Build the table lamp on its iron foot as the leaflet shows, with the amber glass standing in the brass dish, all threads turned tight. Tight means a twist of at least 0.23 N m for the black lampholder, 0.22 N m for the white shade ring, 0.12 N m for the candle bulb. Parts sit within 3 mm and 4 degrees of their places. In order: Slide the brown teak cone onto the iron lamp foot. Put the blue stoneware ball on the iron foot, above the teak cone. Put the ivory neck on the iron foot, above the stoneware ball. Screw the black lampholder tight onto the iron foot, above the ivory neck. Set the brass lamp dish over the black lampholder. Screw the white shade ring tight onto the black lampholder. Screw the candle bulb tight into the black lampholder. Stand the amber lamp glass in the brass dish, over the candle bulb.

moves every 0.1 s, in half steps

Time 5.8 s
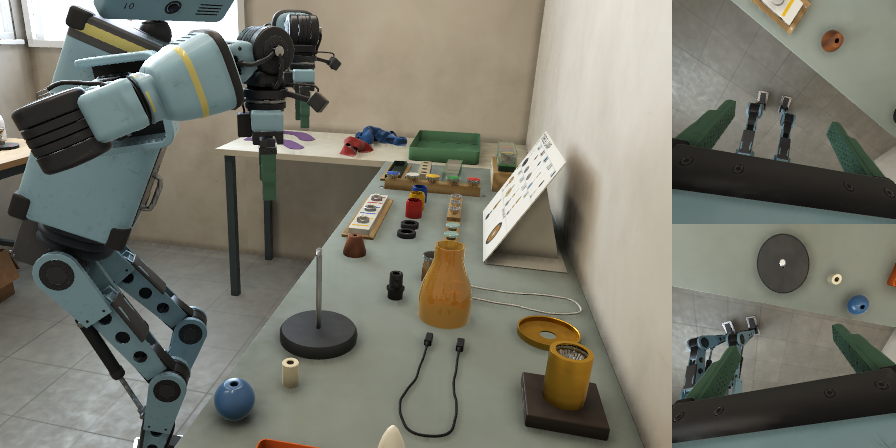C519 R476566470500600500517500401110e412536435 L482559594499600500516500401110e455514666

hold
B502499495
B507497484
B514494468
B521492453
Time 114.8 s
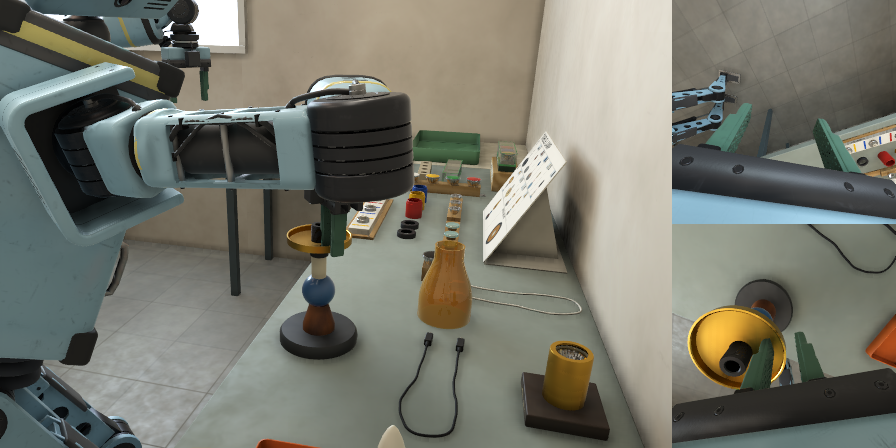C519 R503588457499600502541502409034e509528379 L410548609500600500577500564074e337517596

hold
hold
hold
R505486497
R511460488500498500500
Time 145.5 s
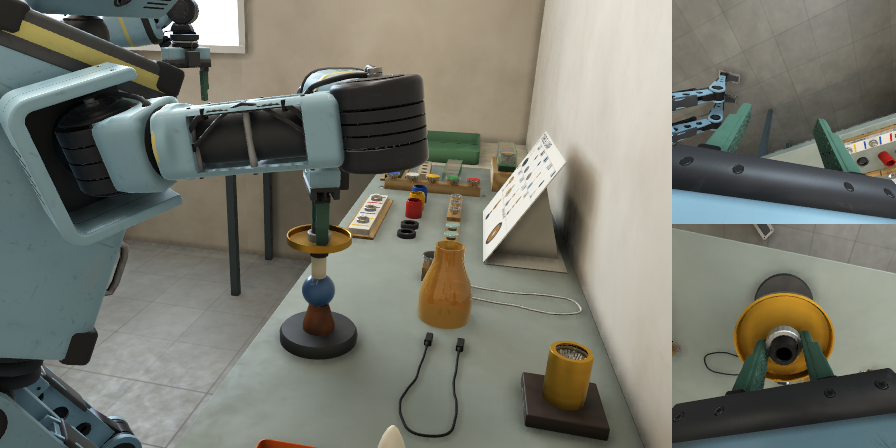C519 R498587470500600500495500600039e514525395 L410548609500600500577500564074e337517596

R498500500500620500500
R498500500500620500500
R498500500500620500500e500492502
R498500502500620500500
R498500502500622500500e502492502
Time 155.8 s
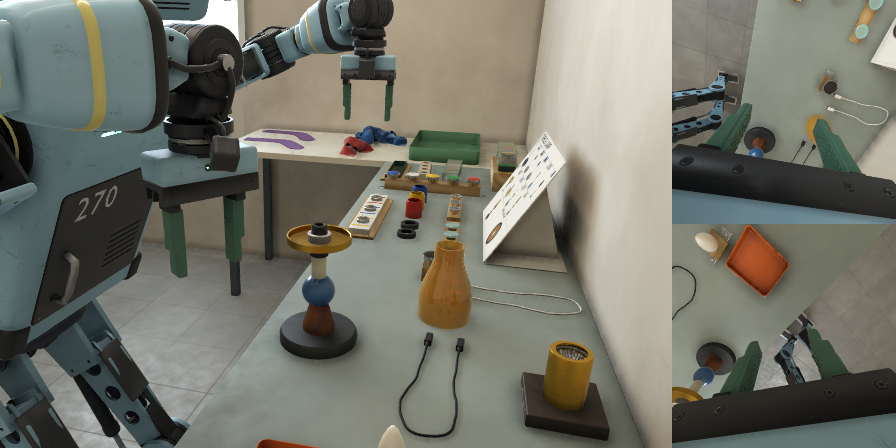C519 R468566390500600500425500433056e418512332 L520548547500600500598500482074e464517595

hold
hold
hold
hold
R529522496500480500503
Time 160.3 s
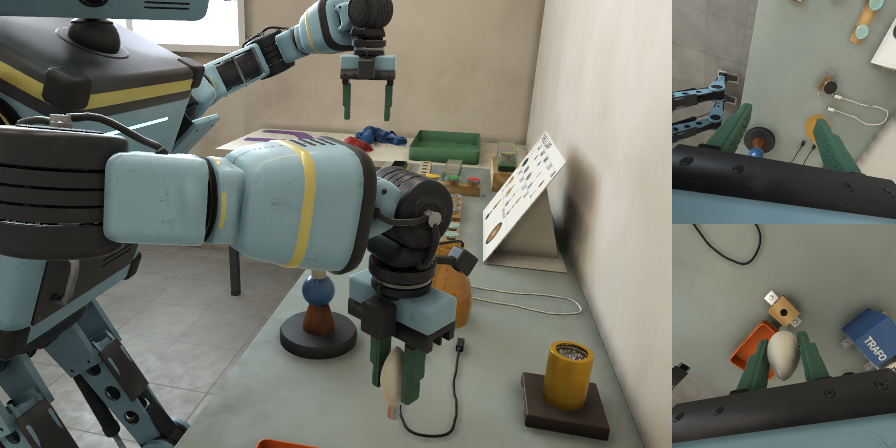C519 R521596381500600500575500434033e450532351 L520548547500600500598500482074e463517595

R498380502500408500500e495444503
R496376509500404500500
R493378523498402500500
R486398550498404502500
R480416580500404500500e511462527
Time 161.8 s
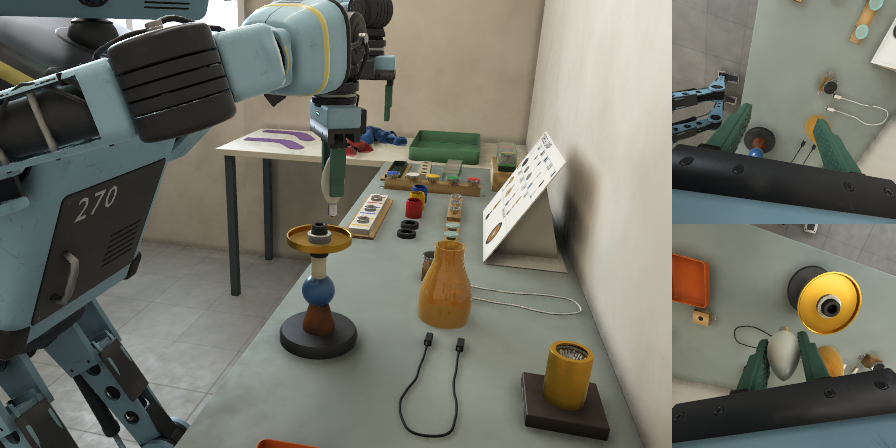C519 R502561453500600500466500594033e465515384 L520549547500600500598500482074e464517595

R475506595500426500500e518508573
R478510579500436500500e512508562
R484518558500458500500
R490520541500478500500
R494514521502490500500
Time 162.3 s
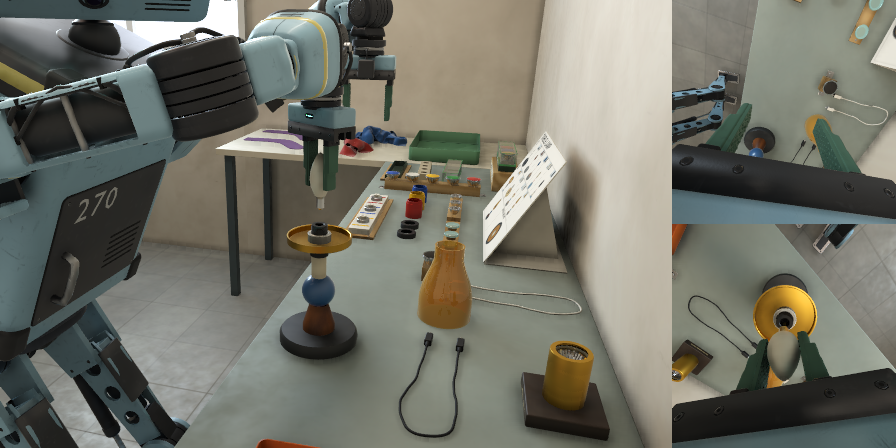C519 R498565470500600499430500572033e468518399 L520548547500600500598500482074e464518595

hold
hold
hold
hold
R502504500
R502510498
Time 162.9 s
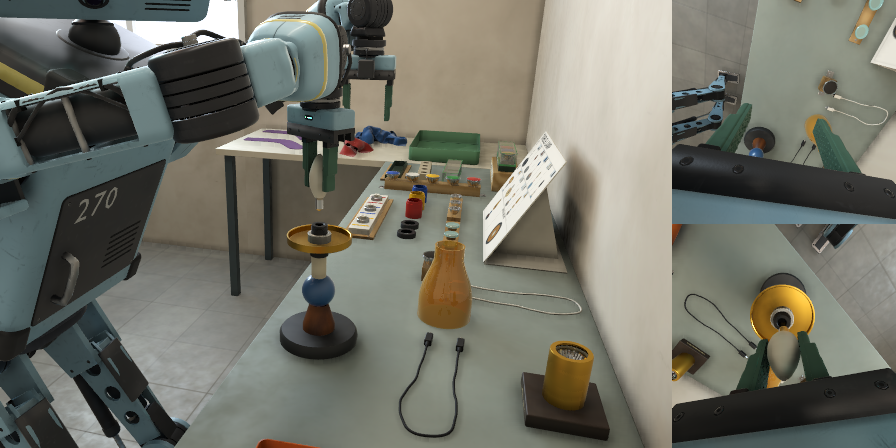C519 R498565470500600500430500571033e468518399 L520548547500600500598500482074e464518595

R500512498
R500510498
R500510498
R500512498
R500512500
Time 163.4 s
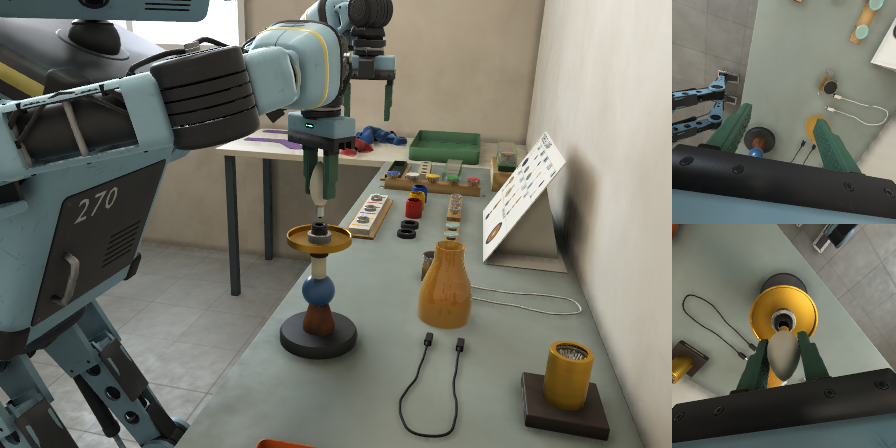C519 R498568469500600500430500571033e469520398 L520548547500600500598500482074e464518595

R500512500
R500512500
R500510500
R500510500
R500512500
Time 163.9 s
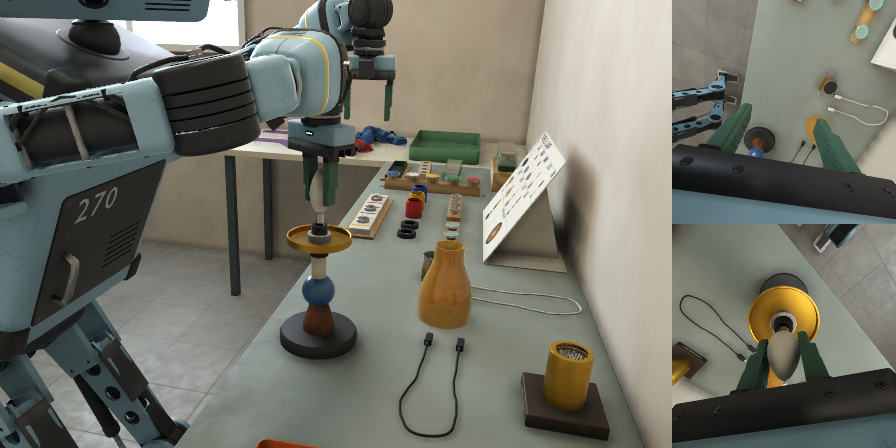C519 R498571469500600500430500571033e469522398 L520548547500600500598500482074e464518595

R500512500
R500510500
R500514500
R500508500
R500504500
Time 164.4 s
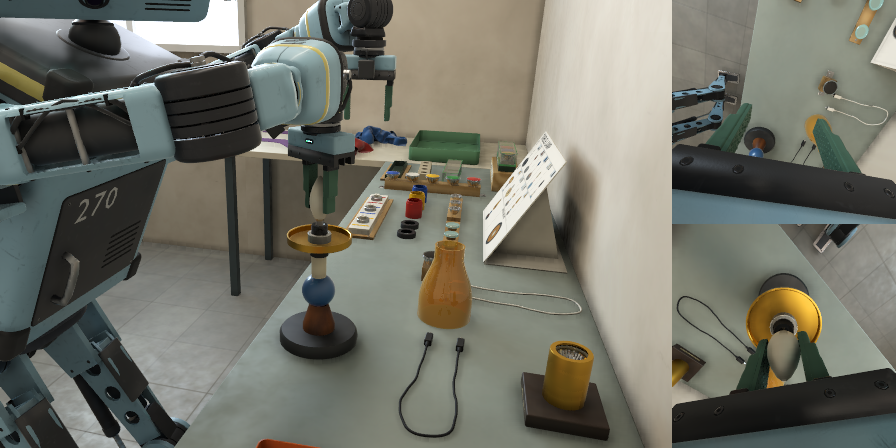C519 R498574469500600500430500572033e469524398 L520548547500600500598500482074e464518595

hold
hold
R502502502500548500500e498490502
R502502502500594500500
R502502502500614500500e497484504
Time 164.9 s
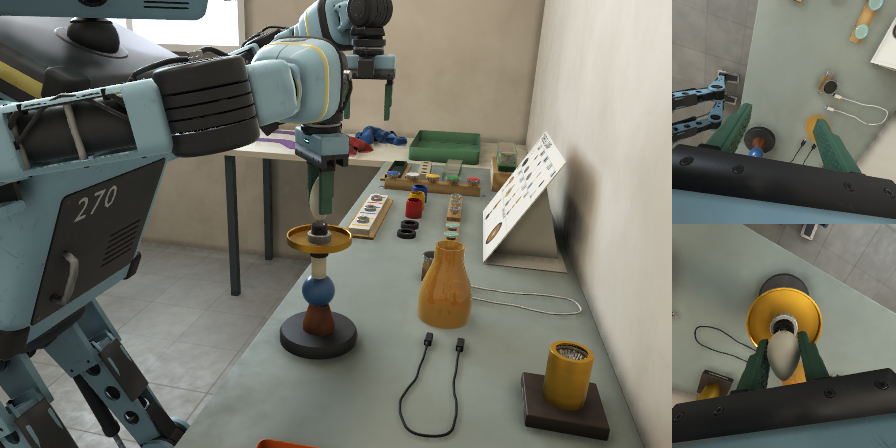C519 R498574469500600500467500594033e469522398 L520548547500600500598500482074e463517595

R502502502500616500500
R502504502500616500500
R502504502500616500500e497486504
R502504502500618500500
R502504502500616500500e495480503
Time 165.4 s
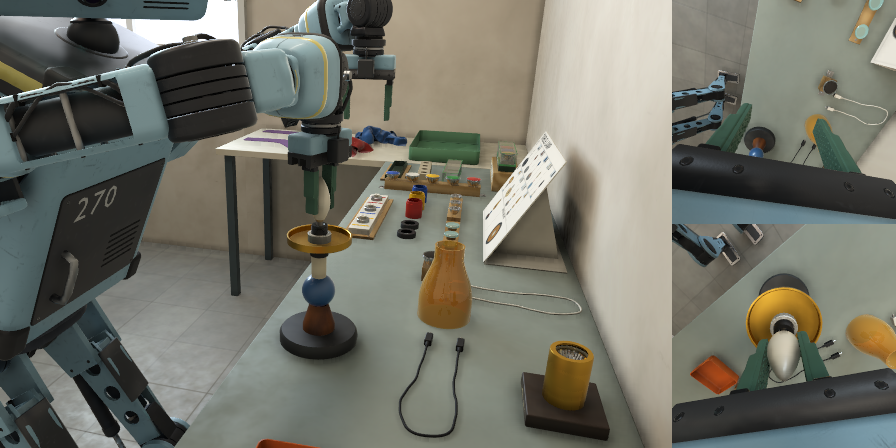C519 R498574469500600500567500574033e468519398 L520548547500600500598500482074e463517595

R502504502500616500500
R502504502500616500500
R502504502500616500500e497482505
R502504502500616500500
R502504502500614500500e494478509
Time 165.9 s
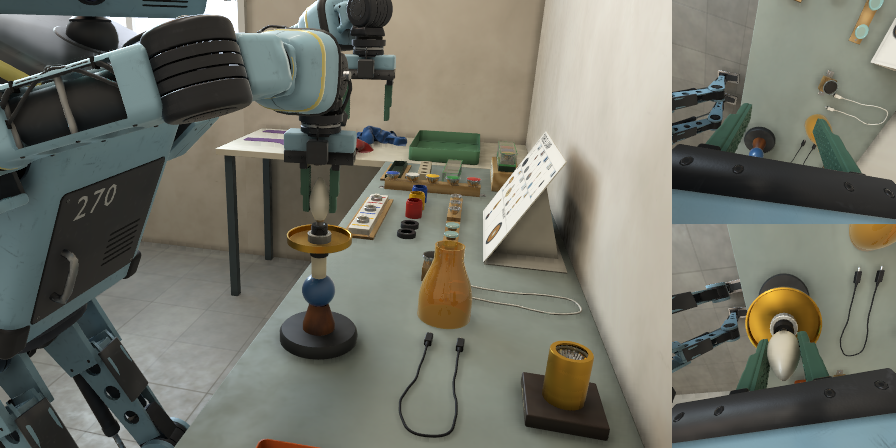C519 R498574469500600500598500478033e467514399 L519548547500600500598500482074e463517595

R502504502500618500500
R502504500500618500500e493478507
R502504500500618500500
R502504500500616500500e492476511
R502504500500616500500
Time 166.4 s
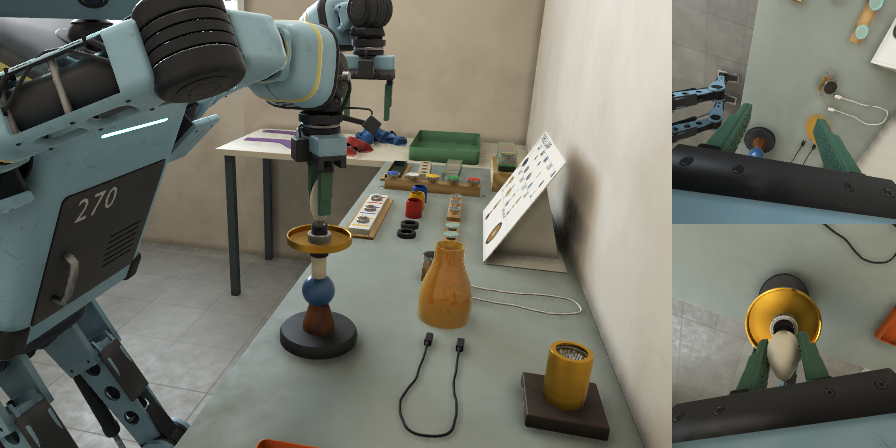C519 R498574469500600500527500404033e465507400 L520548547500600500598500482074e464518595

R502506500500616500500e489472514
R502506500500616500500
R502506500498616500500
R502506498498616500500e489476516
R502506498500616500500
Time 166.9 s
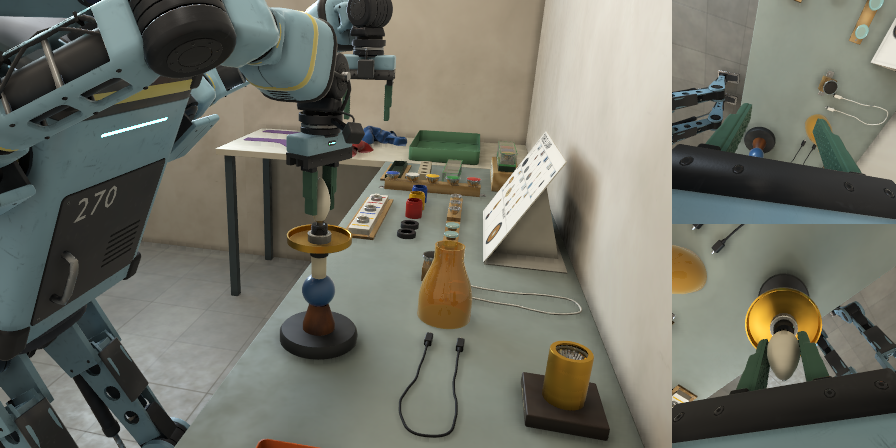C519 R498574469500600500429500429033e462501404 L519548547500600500598500482074e464517595

R502506498498614500500e483470521
R500506498498612500500
R500506498498604500500
R500506498500572500500
R500506498500532500500
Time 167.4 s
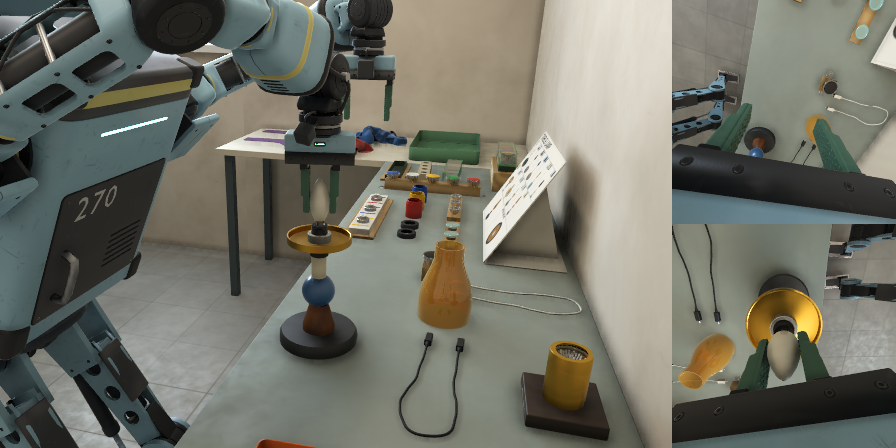C519 R498574470500600500400500502033e458494408 L520548547500600500598500482074e463517595

hold
hold
R500500500
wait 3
R500504498500500500510
R500506498500492500509
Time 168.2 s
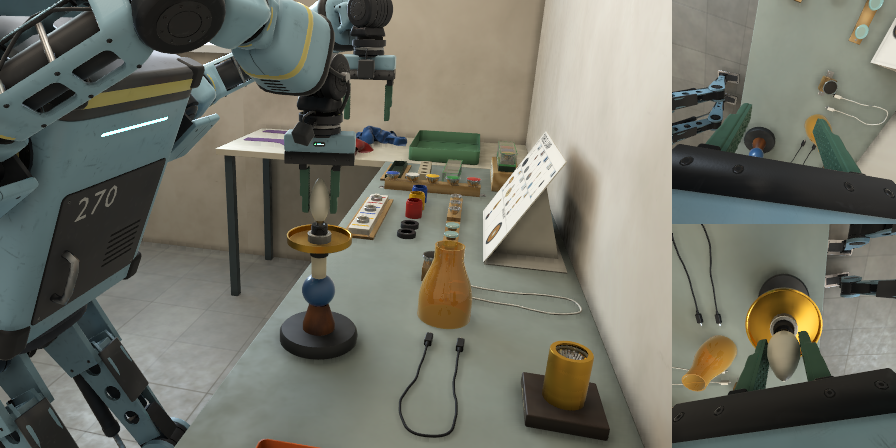C519 R498575469500600500400500505042e458494408 L520548547500600500598500482074e463517595

R502504500500452500500
R502500502500408500500e515524485
R500500500500388500500
R500500500500384500500e514526482
R500500500500382500500
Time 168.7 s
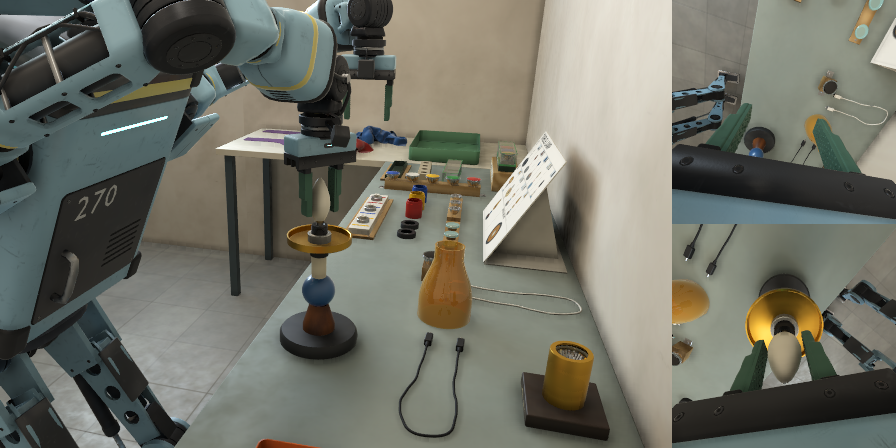C519 R498575469500600500425500434042e462500404 L520548547500600500598500482074e463517595

R500498500500384500500e515530487
R500500500500384502500
R500500500500384500500e512526492
R500500500500382500500
R500500502500384500500e507520493
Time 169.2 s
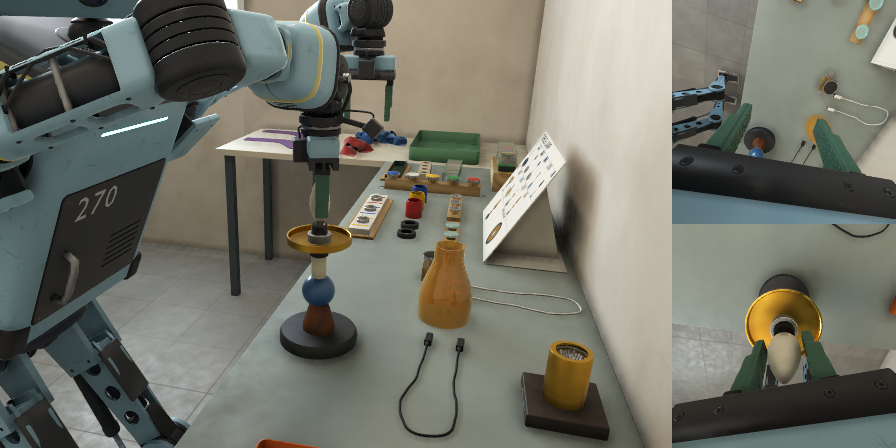C519 R498575469500600500523500403042e465508401 L520548547500600500598500482074e463517595

R500502502500386500500
R500500500500382500500
R500502498500384502500e507520497
R502500500500384500500
R500498502500382500500
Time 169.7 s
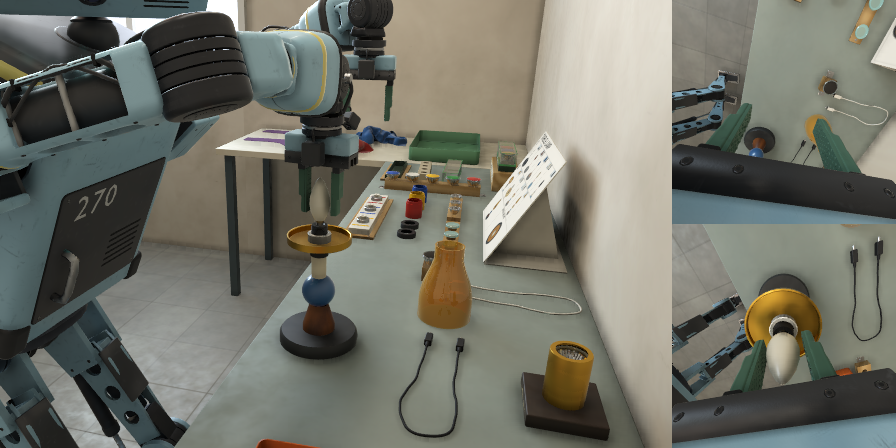C519 R498575470500600500597500475042e467514399 L520548547500600500598500482074e463517595

R500500500500386500500e505520495
R500500500500386500500
R500500500500384500500e503514496
R500500500500382500500
R500500500500384500500
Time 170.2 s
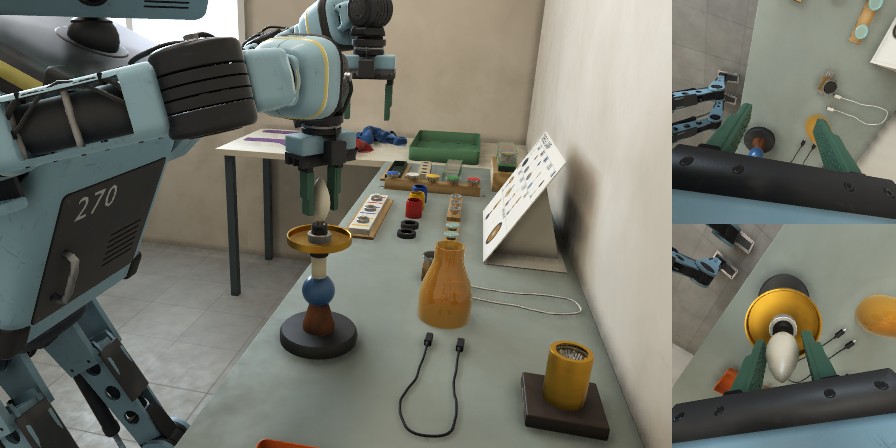C519 R498575469500600500568500573042e468519399 L520548547500600500598500482074e463517595

R500502500500386500500e504514501
R502500500500384500500
R500500500500384500500e502508500
R500500500500382500500
R500498500500384500500
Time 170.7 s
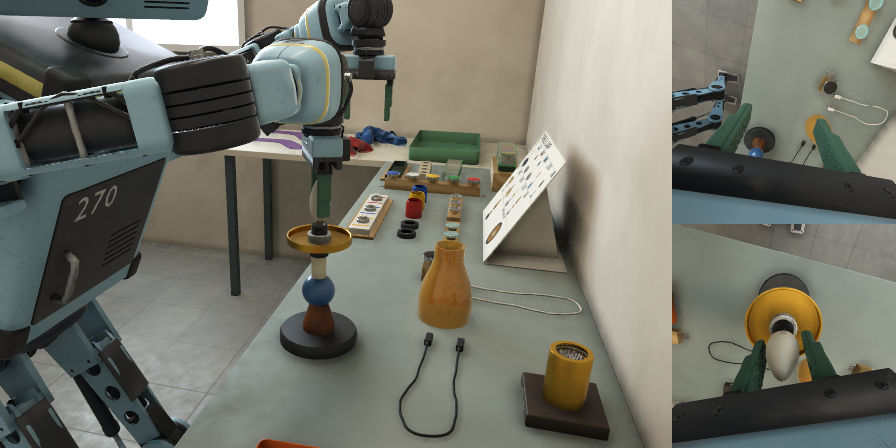C519 R498575469500600500469500595042e469522398 L520548547500600500598500482074e463517595

R500500500500392500500e502508500
R500500500500432500500
R500500500500472500500
hold
hold
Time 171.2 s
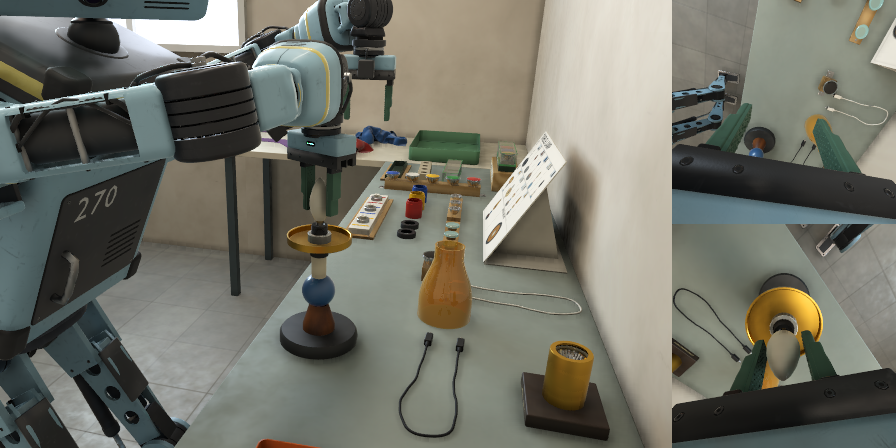C519 R498575469500600500425500566042e469524398 L520548547500600500598500482074e463517595

R500500500500504500486
R500500500500512500500
R500500500500552500500
R500500500500592500500
R500500500500612500500e498486502
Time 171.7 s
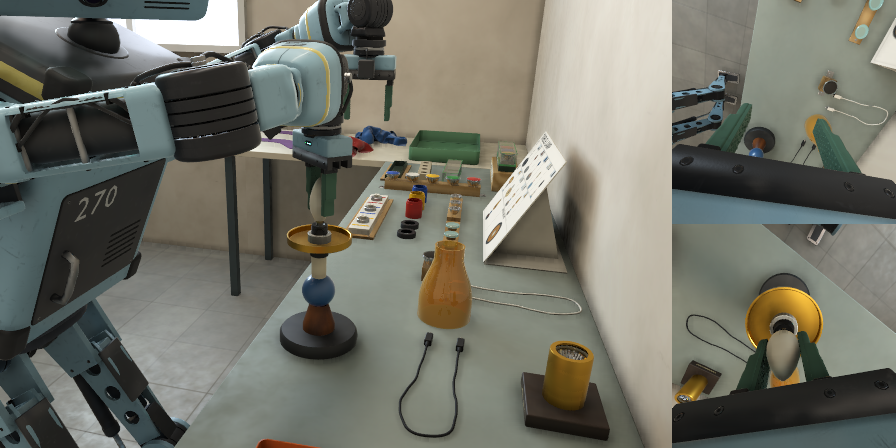C519 R498575469500600500454500589033e469524398 L520548547500600500598500482074e463517595

R500500500500616500500
R498500502500616500500
R498500502500618498500e498486502
R498500502500616498500
R500502502500616500500e496482501
